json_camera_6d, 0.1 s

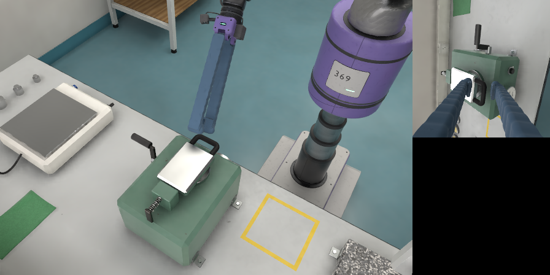R -11 -37 1020, -25 96 13, 40 -2 92, 54. Camera 1005, 1 -63 -78
{"arm": {"position": [-0.011, -0.037, 1.020], "rotation": [-0.882, -0.285, 0.376, 0.398, -0.020, 0.917], "gripper": 0.054}}

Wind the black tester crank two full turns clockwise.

{"arm": {"position": [-0.035, -0.048, 1.020], "rotation": [-0.886, -0.229, 0.403, 0.428, -0.076, 0.900], "gripper": 0.054}}
